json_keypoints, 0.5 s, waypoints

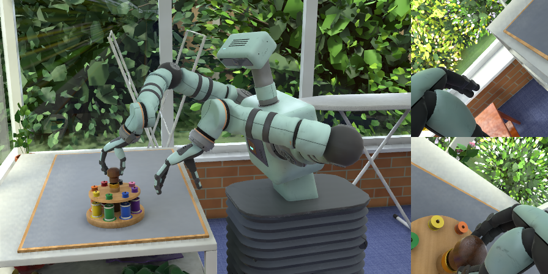R 592 34 157, 0 1 -100, 85 -53 -1, 32, tips 12 16 104, 20 61 105, 5 60 105. L 451 360 212, 0 0 -100, -100 0 0, 81, tips 13 10 103, 18 -89 104, 3 -90 105. Base. Camera 651 1472 634, -22 -94 -25, -97 23 0
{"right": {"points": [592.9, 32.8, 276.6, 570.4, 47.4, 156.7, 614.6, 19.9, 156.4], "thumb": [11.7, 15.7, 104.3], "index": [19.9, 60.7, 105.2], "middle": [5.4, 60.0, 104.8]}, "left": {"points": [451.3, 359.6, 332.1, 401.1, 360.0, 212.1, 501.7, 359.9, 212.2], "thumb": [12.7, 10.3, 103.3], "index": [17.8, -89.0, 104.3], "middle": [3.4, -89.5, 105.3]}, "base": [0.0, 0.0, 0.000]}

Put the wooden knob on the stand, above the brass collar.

{"right": {"points": [591.8, 35.5, 276.0, 577.1, 56.5, 155.8, 608.6, 13.6, 156.2], "thumb": [11.7, 14.6, 104.2], "index": [19.9, 61.8, 105.4], "middle": [5.5, 61.3, 105.0]}, "left": {"points": [451.9, 359.5, 331.9, 401.7, 360.0, 211.9, 502.3, 359.9, 212.0]}, "base": [-0.1, -0.1, 0.000]}
